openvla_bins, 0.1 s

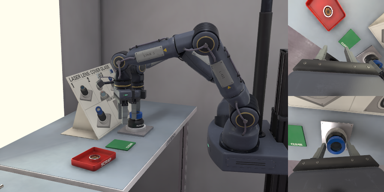R -37 82 1647, -1 97 25, 19 -24 95, 68. L -82 86 1380, -1 97 24, -27 -24 93, 58. Base. Camera 569, 1 -97 -25

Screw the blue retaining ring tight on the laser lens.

128 128 128 129 86 117 157 128 128 128 128 128 128 133 128 128 128
